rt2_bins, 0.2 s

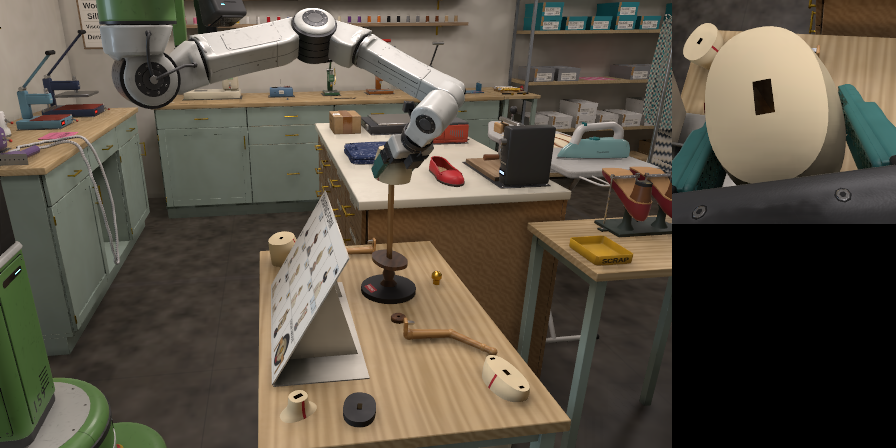R 861 81 331, -19 71 -68, 97 26 0, 81. Base. Camera 548 -1121 654, 13 93 -35, 99 -15 -1

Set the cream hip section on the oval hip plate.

0 128 129 102 128 128 128 62 128 128 128
